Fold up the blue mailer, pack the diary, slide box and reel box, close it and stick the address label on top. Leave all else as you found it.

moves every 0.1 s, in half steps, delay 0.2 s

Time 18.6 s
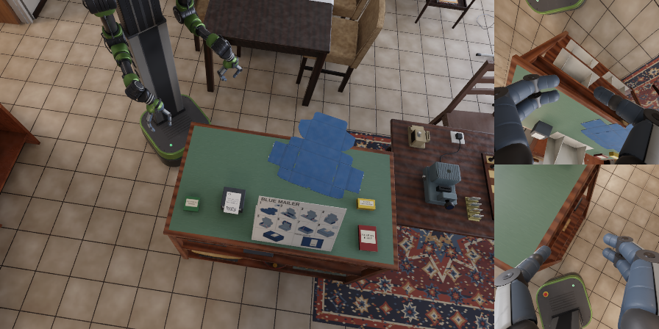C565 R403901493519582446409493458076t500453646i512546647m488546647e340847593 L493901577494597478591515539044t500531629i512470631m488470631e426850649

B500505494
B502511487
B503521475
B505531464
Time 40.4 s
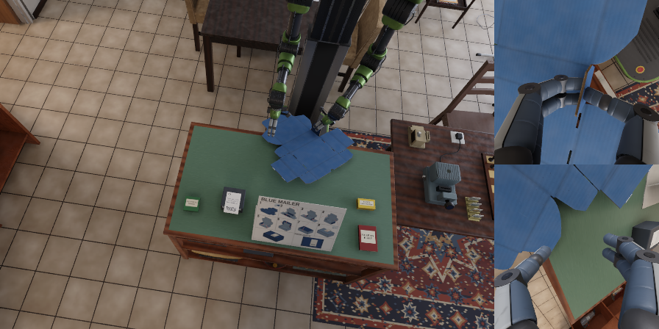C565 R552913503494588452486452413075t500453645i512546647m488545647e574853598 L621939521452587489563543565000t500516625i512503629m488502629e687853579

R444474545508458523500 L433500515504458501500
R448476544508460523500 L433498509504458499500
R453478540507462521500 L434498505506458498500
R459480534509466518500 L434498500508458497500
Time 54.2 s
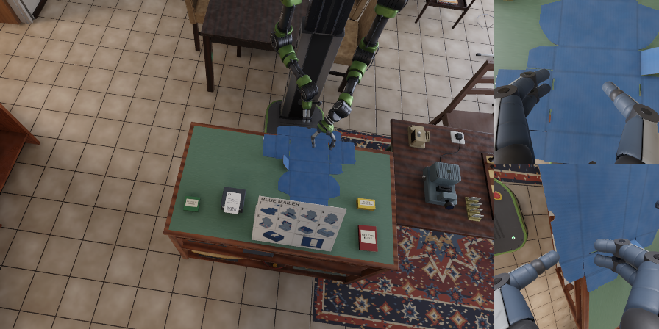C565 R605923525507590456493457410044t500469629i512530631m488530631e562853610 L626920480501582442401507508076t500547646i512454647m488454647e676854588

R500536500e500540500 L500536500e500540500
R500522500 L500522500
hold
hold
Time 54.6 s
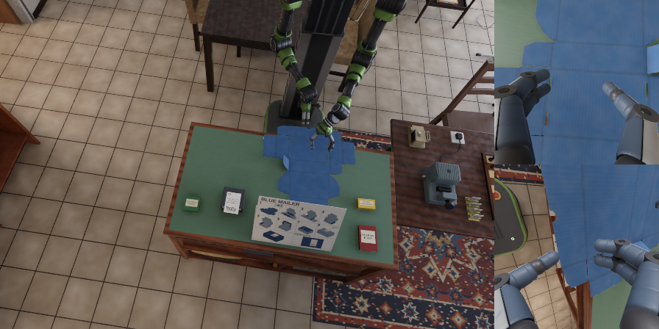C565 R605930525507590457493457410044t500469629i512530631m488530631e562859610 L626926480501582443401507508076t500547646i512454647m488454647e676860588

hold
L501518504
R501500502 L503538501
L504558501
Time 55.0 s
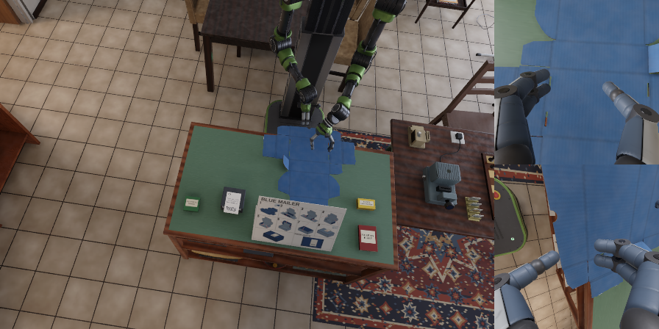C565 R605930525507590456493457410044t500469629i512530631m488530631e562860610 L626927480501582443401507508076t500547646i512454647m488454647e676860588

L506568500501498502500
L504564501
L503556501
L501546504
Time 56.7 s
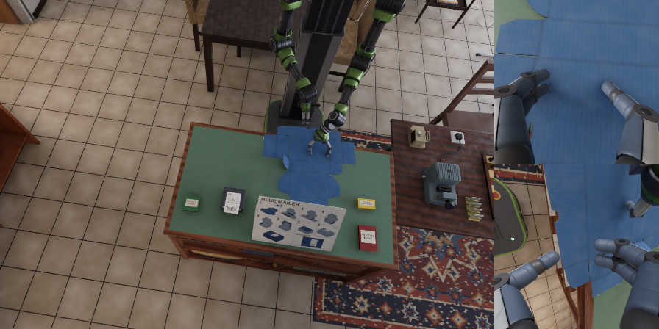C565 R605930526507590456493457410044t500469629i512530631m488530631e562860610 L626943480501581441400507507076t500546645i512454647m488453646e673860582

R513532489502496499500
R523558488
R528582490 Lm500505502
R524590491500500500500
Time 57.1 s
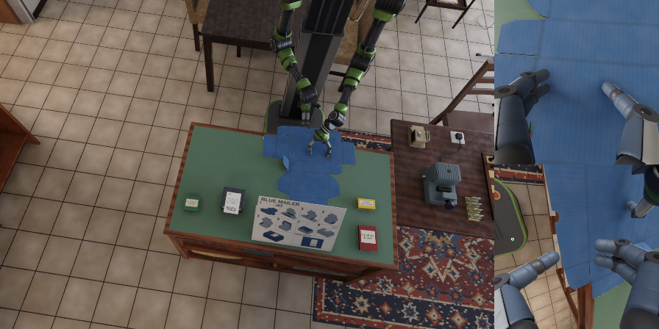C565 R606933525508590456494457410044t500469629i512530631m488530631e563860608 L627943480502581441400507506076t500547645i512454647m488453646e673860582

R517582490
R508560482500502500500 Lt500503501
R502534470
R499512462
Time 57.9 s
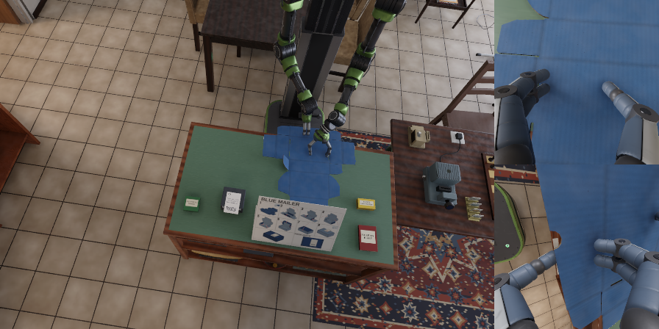C565 R610949519508590457494457410045t500468629i512530631m488530631e568860598 L627943480502581441400507506076t500547646i512454647m488453647e673860582

R494450477494498496500 Lm500505502
R484448467483498495500t500504499 Lt500503500
R473448461475498496500t500505499
R463450450471498497500t500506498 Lm500505502
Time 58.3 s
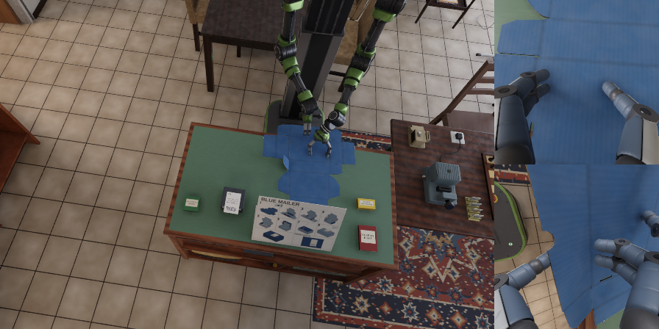C565 R609942516509590458494458409048t500465631i512530631m488530631e568860599 L627943480502581441400507506076t500547646i512454647m488454647e673860582

R458456443472498499500t500507498 Lt500502500
R457468433474498499500
R459484426478500499500t500507498
R464498424482500498500t500507498
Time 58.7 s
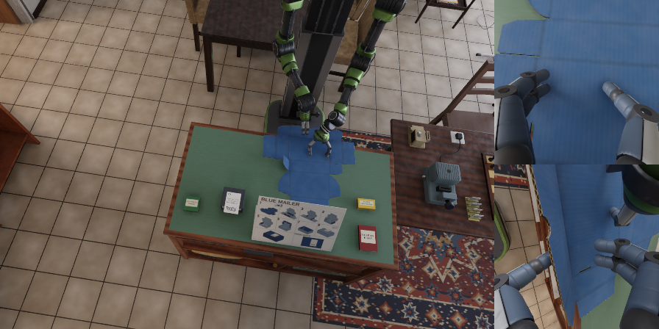C565 R604934510511583446494446416047t500466630i512530631m488530631e566860603 L627943480502581441400507505077t500548645i512454647m488454647e673860582

R473508429487502498500t500506498
R482512443491502499500
Lt500501501
R495506480
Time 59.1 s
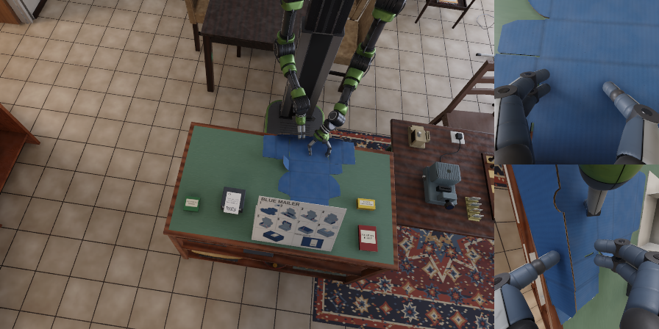C565 R598933498512576437493437423042t500471628i512530631m488530631e567860599 L627943480503581441400507505077t500548645i512454647m488454647e673860582

Rt500501501
Rt500500501
Rt500499502
hold
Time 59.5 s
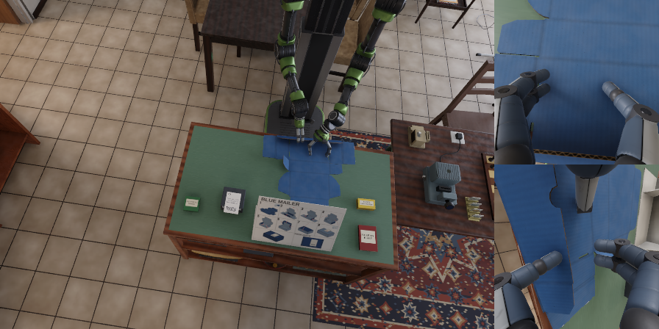C565 R597933495512576436492436423040t500473628i512530631m488530631e568860598 L627943480502581441400507506076t500547646i512454647m488454647e673860582

R501500496t500498501
R501486510t500497501
R503468527501502497500
R503458545503502497500t500498501 Lm500506501
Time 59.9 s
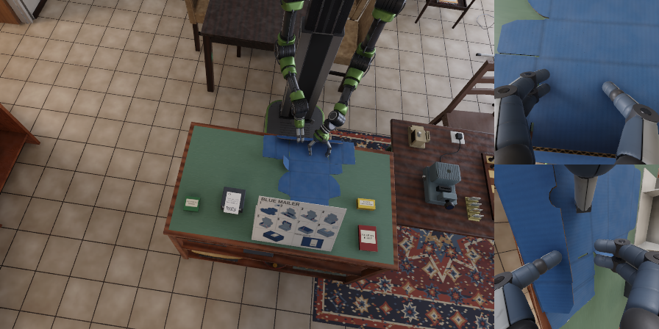C565 R597933495512576436492436423042t500471629i512530631m488530631e568860598 L627943480502581441400507506076t500547646i512454647m488454647e673860582

R502454554505502496500t500498501
R498458549506500498500t500499500
R494464538504496501500
R485466516505488507500
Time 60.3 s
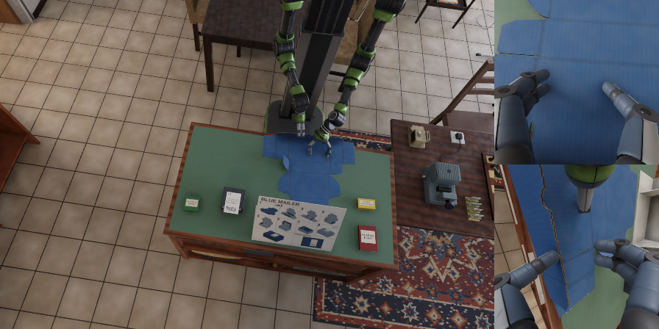C565 R597926502512576437491437423045t500468630i512530631m488530631e566860605 L627943480502581441400507506076t500547646i512454647m488454646e673860582

R476468498503478514500t500501500 Lt500501500
R469472479502470518500 Lm500506502
R466478470504464522500
R468486463504460524500
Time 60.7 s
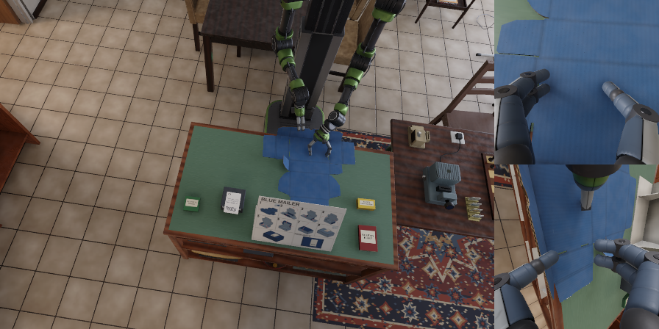C565 R595920507514578439497439421045t500468630i512530631m488530631e565860609 L627943480502581441400506506076t500547646i512454647m488454646e673860582

R470492458505460526500
R475498454503460527500
R476502449503460527500
R477508449503460527500
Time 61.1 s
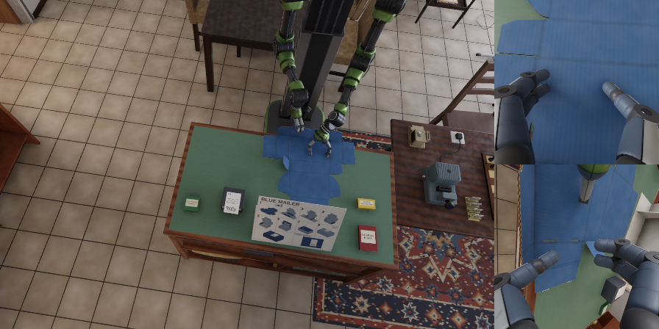C565 R589916501517581444527442423044t500469630i512530631m488530631e567860601 L627943480502581441400507506076t500547645i512454647m488453646e673860582

R479510446503460527500
R481512445502460525500
R482514445502460525500
R482518445505460526500
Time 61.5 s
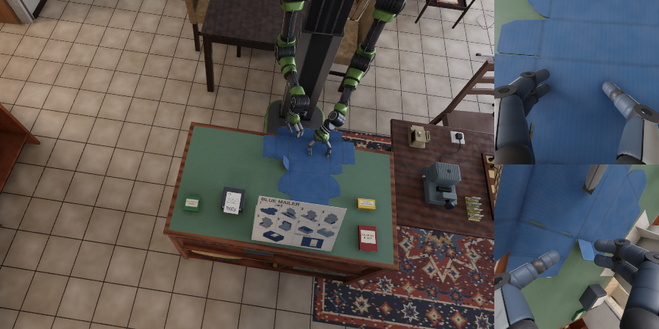C565 R586917494517584449550448430044t500469630i512530631m488530631e568860594 L627943480502581441400507506076t500547645i512454647m488453646e673860582

R484518444503460527500 Lt500501501
R485520446503460527500
R485520446502460525500 Lm500507503
R486522448502460525500
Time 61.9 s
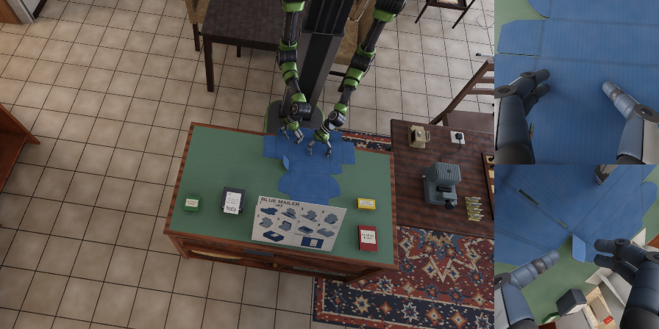C565 R582920484515588455575460447044t500469630i512530631m488530631e571858582 L627943480502581441400507506076t500547645i512454647m488453646e673860582

R486522448502460525500
R486524450503462527500 Lm500507502
R487524452502462525500
R488522455502464523500
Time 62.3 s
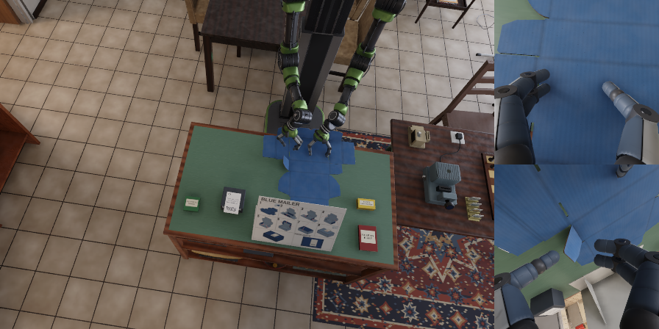C565 R580923477513591460589471464044t500469630i512530631m488530631e572857576 L627943480503581441400507505076t500547646i512454647m488454647e673860582

R490522459503466520500
R490520467502472518500
R492522473502476516500
R493530481500484511500
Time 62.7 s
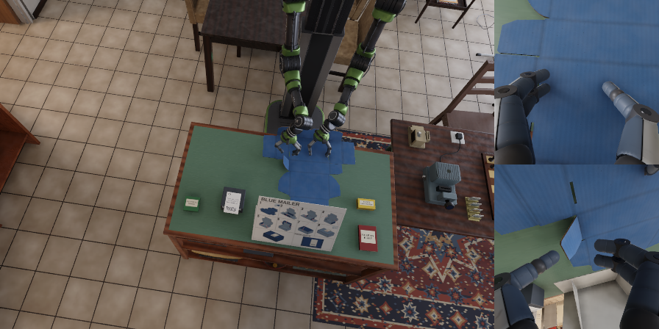C565 R577927469509593464597484484044t500469630i512530631m488530631e573854569 L627943480503581441400507505076t500547646i512454647m488454647e673860582

R496540489500490506500
R498550494 Lm500507501
R501554496
R508546497
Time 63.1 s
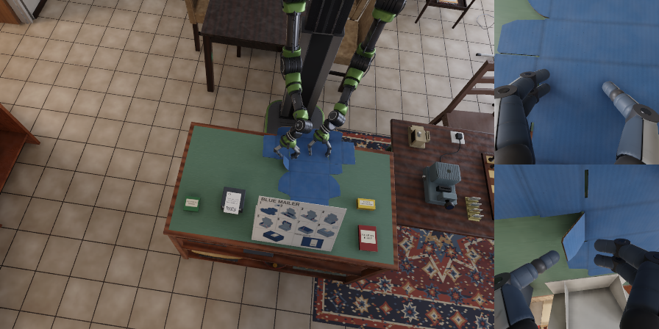C565 R576933466506594465600492496044t500469630i512530631m488530631e574852564 L627943480502581441400507505076t500547646i512454647m488454647e673860582

R516532497497500499500
R530510496494500500500
R540492494491498499500
R545484497492498501500
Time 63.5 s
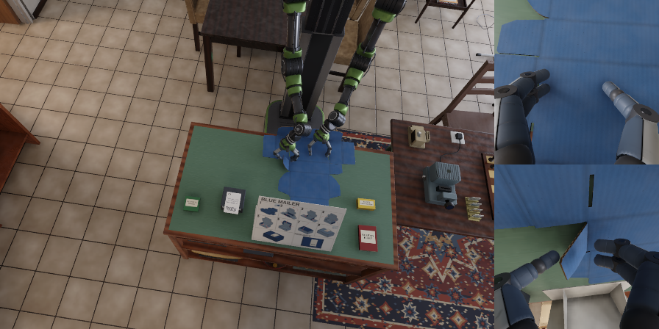C565 R578939466506593464600492496044t500469630i512530631m488530631e576851561 L627943480502581441400507506076t500547646i512454647m488454646e673860582

R545484495494500500500
R532490495496500499500
Rt500500499
Lm500507502
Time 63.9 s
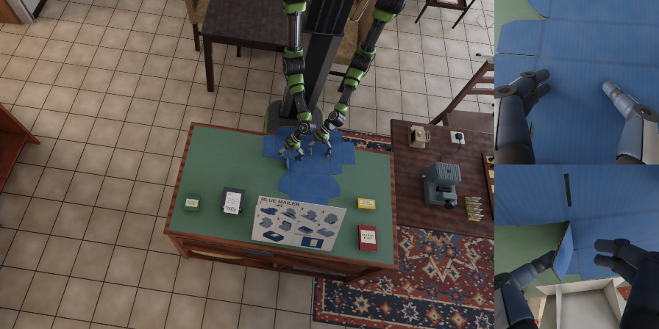C565 R585937465506591460600492497044t500469630i512530631m488530631e578852563 L627943480502581441400507506076t500547646i512454647m488454646e673860582

R501502497500500500500
hold
Rt500501500
R499502496t500501500i500495500m500495500
R497504497501500502500t500499500 Lt500501500
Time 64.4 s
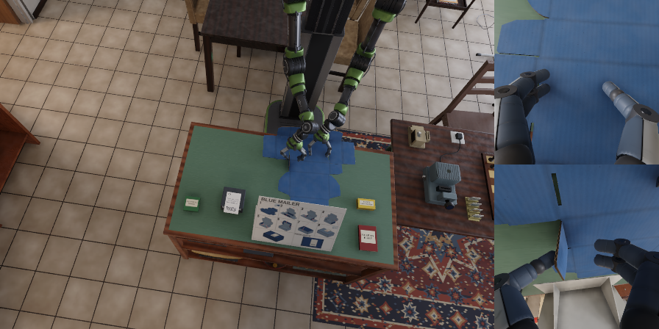C565 R586936465506591459600492497045t500468629i512530631m488530631e578852564 L627943480502581441400507506076t500547646i512454647m488454646e673860582

R494504496t500499500i500495500m500495500 Lt500501500
R492504496503502501500i500495500m500495500 Lt500500501
R492502496503502501500i500495500m500495500 Lt500500501
R492502496503502503500i500495500m500495500
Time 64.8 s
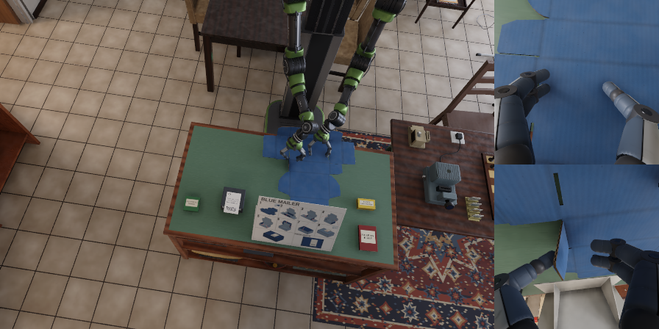C565 R586936465506591459600493497040t500468629i512525631m488525631e578852563 L627943480502581441400507506076t500547645i512454647m488454646e673860582

R492504496i500495500m500495500
R490504497i500495500m500495500 Lm500508502
R490504497501502502500i500495500m500495500
R490502497i500495500m500495500
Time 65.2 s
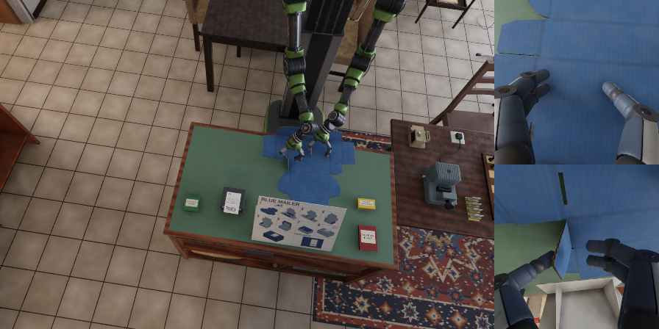C565 R584937465504592461600494496034t500468629i512519631m488518631e578851562 L627943480502581441400507506076t500547646i512454647m488454646e673860582

R492502496503502503500i500495500m500495500
R492502496i500495500m500495500
R492502496i500495500m500495500
R491504499503502501500i500495500m500495500 Lt500500499
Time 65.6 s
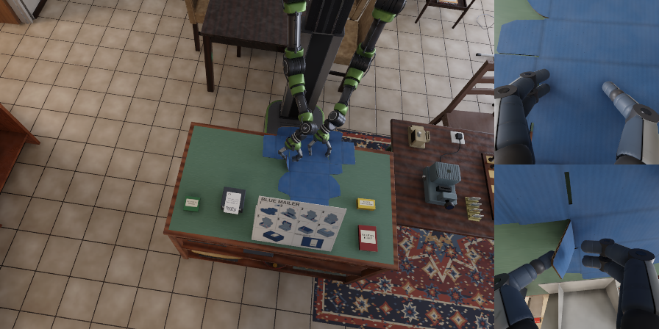C565 R583937465503592461600495495028t500468629i512513631m488513631e578851562 L627943480502581441400507506076t500547646i512454647m488454646e673860582

R493504498i500495500m500495500 Lt500499500
R495504498501502502500i500495500m500494500 Lt500499500
Rt500503499i500498499m500498499 Lt500500501
Rt500511496i500495496m500495496 Lt500500501
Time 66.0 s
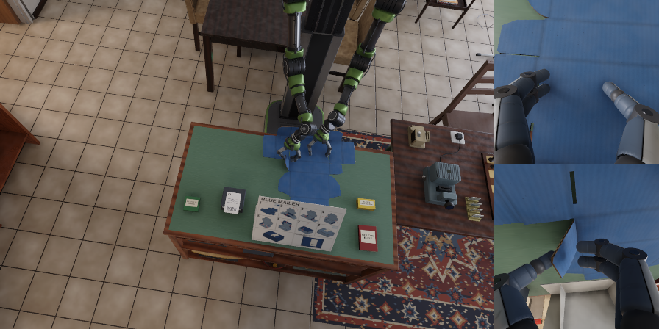C565 R582937465502593462600496494023t500468629i512508631m488507631e578851561 L627943480503581441400507505076t500547645i512454647m488454646e673860582

Rt500505500i500498500m500499500
Rt500504501
Rt500503502
Rt500504501
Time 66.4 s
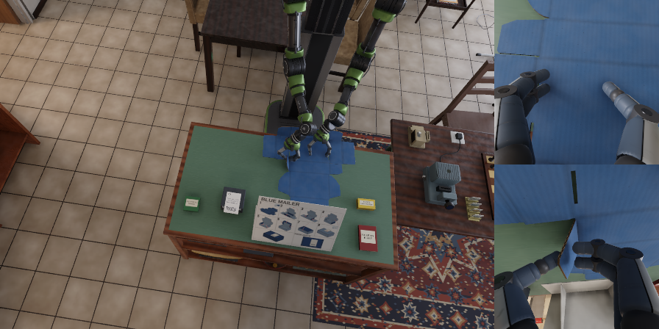C565 R581937465501592462600496494013t500474629i512504630m488504630e578851561 L627943480502581441400507505076t500547645i512454647m488454646e673860582

Rt500505500
Rt500505500 Lm500509502
R501504496t500505500
R502506495t500505500
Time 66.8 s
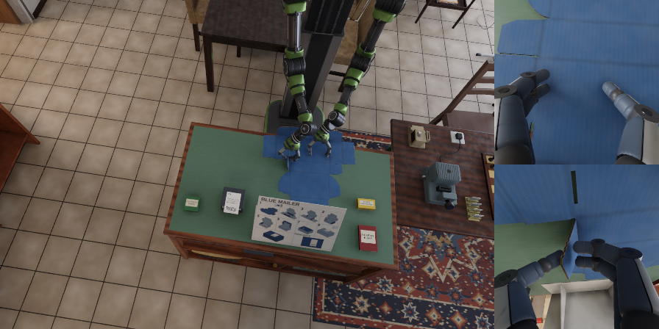C565 R581937465501592462600496494008t500479629i512504631m488504631e578851561 L627943480502581441400507505076t500547645i512454647m488454646e673860582

Rt500505500 Lt500500501
Rt500505500
Rt500503498i500497498m500497498
Rt500509494i500492495m500492495
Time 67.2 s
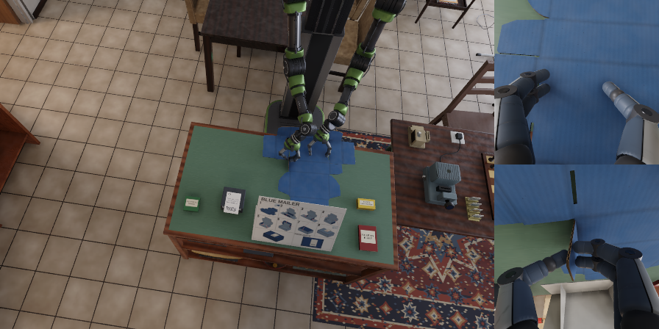C565 R582937465501592462600496494002t500485630i512504631m488504631e578851561 L627943480502581441400507506076t500547645i512454647m488454646e673860582

Rt500514488i500487491m500487491 Lt500499501
R499502496t500516488i500486491m500488492
R501500504i500486491m500487492
R504498518501498502500
R507498531t500515490
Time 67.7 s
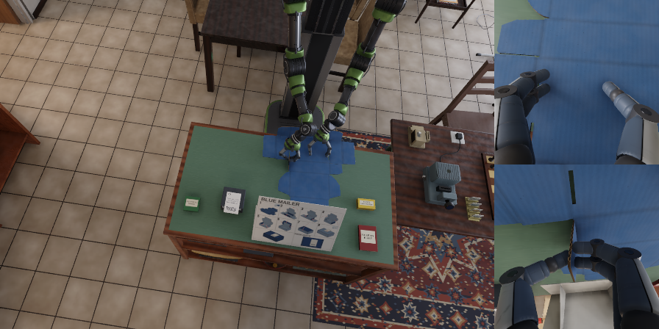C565 R582937465501592462600496494000t500487627i512503630m488502629e578851561 L627943480502581441400507506076t500547646i512454647m488454646e673860582

R508502542i500486490
R506506547501498504500
R505512549
R503520550
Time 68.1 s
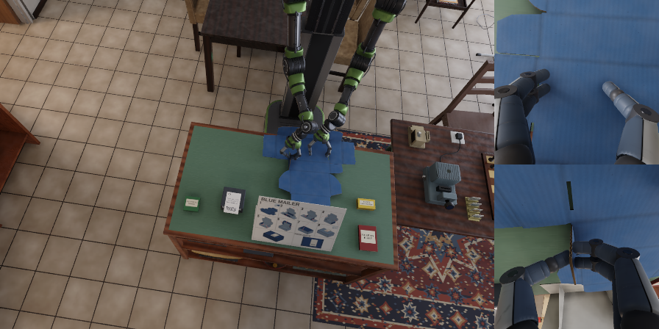C565 R584936469501592461600496495000t500488627i512502631m488502629e577853567 L627943480502581442400507506076t500547646i512454647m488454647e673860583

R502526548505500502500
R502532546506502504500
R501534540508504504500t500514491i500486488
R501532532
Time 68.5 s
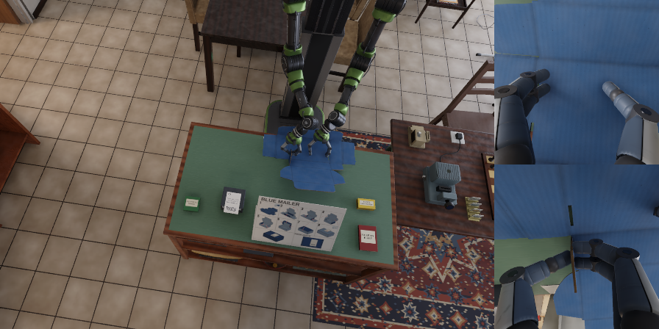C565 R585938476500592461600498496000t500488627i512502631m488502629e576855573 L627943480502581441400507507076t500547646i512454647m488454647e673860582

hold
hold
Rt500513493i500485487
hold
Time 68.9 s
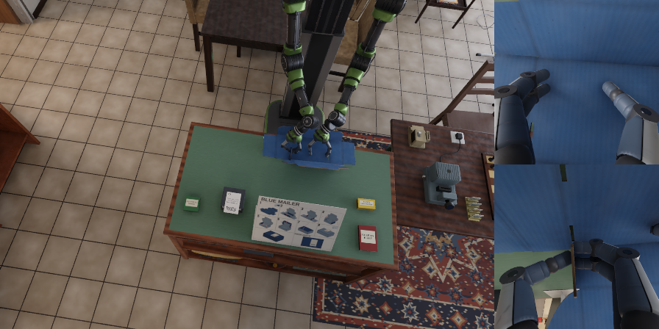C565 R585941480499593462600499494000t500488626i512502631m488502629e577856574 L627943480502581441400507507076t500547646i512454647m488454647e673860582

hold
R499518509508504499500
R500522513513510500500
R503526514516514498500i500484486
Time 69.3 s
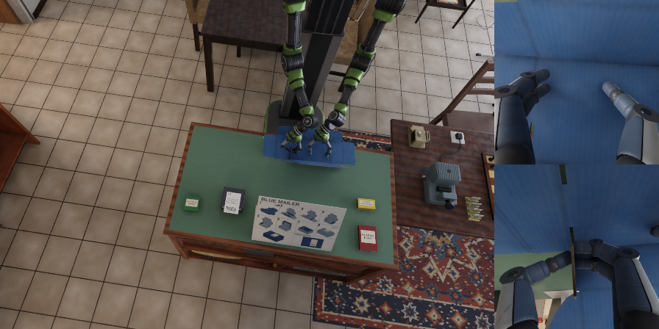C565 R585941480499593463600499494000t500488626i512502631m488502629e577856574 L627943480502581441400507507076t500547646i512454647m488454647e673860582

R503528516516516498500
R505526513514516497500
R506524511510518499500 Lt500498501
R506520506508520499500
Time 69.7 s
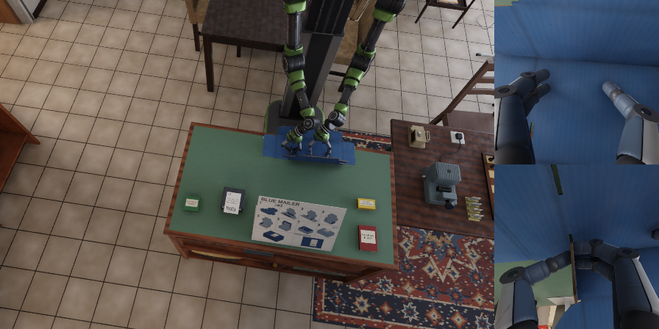C565 R586943482497595469599498486000t500488626i512502631m488502629e578854569 L627943480502581441400507507076t500547646i512454647m488454647e673860582

R508516504506522500500
R508514504504522501500 L503534503
R507514502504522501500t500512494i500484485
R507514502502520499500
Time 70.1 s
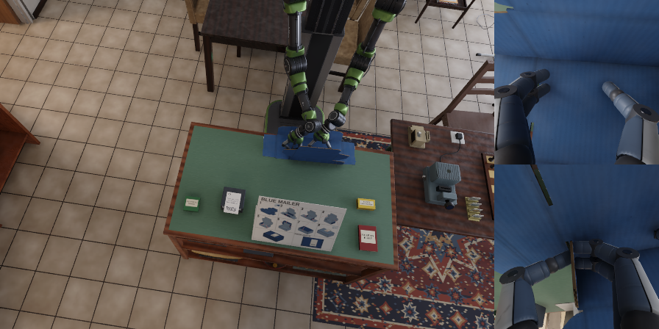C565 R587945482495596472597498477000t500488626i512502631m488502629e580852565 L627943480502581441400507507076t500547646i512454647m488454647e673860582

R507512502501520497500 Lm500509501
R506512500499518496500
R508510499499518496500
R506510500497518497500 Lt500499500
